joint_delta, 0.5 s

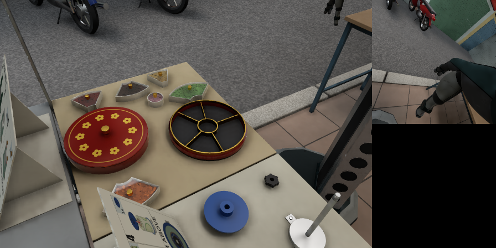R joints 68 67 147 -71 1, 176 -249 222, 1 0 -100, 37 -93 0, 96, tips 15 -12 123, 21 106 124, 4 106 125. Torso joints 965. Base. Camera 256 1041 701, 30 -65 -70, -91 -42 1

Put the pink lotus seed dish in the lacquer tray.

R507500501499495500 B622488387
